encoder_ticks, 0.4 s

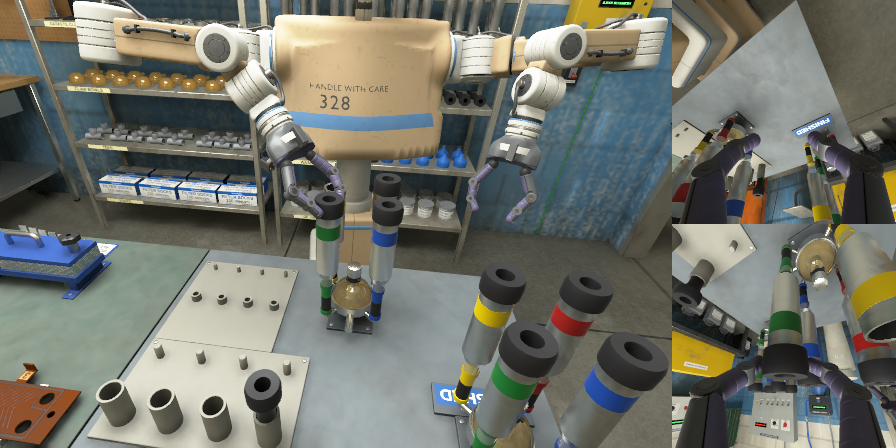R joints 105 42 -97 130 -49 -18 35, 413 -87 1056, 45 55 -71, -77 64 1, 43, tips 0 -29 145, 0 31 146. L joints 110 57 -98 138 -72 -1 42, 342 249 1001, 27 -22 -94, 65 76 0, 54, tips 0 36 146, 0 -35 147. Torso joints 523. Base. Camera 950 -104 1357, -84 5 -54, 4 100 3
3248,2522,940,3522,1496,1848,2446,43,0,-29,145,0,31,146,3298,2692,931,3621,1226,2033,2530,54,0,36,146,0,-35,147,523,0,0,2048

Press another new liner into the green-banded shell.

3221,2520,930,3511,1508,1834,2421,28,0,12,124,0,-26,111,3297,2690,931,3614,1226,2035,2526,54,0,36,145,0,-36,147,522,0,0,2048
